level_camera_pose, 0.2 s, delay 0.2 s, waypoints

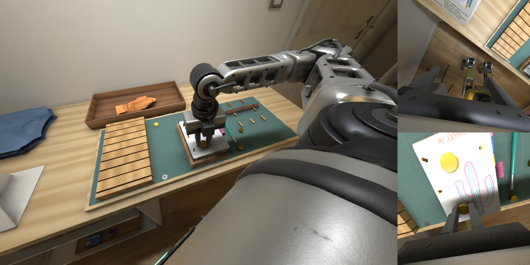R 15 346 275, 0 100 0, 96 0 27, 24. L -357 64 -49, 0 100 0, 75 0 66, 110. Base. Head -41 48. Camera 427, 0 74 68, 100 0 0
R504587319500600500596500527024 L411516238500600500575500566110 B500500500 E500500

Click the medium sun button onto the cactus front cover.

R504589319500600500597500526000
